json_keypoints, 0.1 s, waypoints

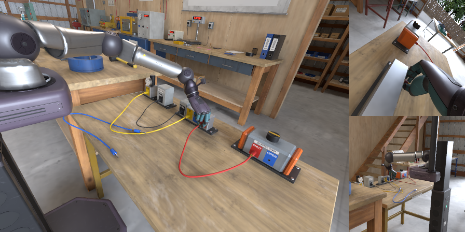R 632 -205 49, 4 -1 -100, -3 -100 1, 7, tips 10 38 124, 21 61 126, 2 59 126, -10 43 56, -22 42 51. Base. Camera 53 -588 460, 62 61 -49, 73 -68 9
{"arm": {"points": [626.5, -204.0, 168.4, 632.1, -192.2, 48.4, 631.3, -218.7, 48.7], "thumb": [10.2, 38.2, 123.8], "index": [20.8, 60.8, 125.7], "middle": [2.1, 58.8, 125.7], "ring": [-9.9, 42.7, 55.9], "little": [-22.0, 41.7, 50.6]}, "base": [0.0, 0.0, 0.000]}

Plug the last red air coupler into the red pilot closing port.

{"arm": {"points": [622.7, -204.5, 168.3, 629.6, -195.4, 48.4, 629.2, -215.4, 48.5], "thumb": [19.0, 71.0, 107.3], "index": [20.3, 41.4, 118.4], "middle": [4.9, 41.5, 116.6], "ring": [-10.1, 42.1, 55.8], "little": [-21.7, 41.7, 50.6]}, "base": [0.1, 0.0, 0.000]}
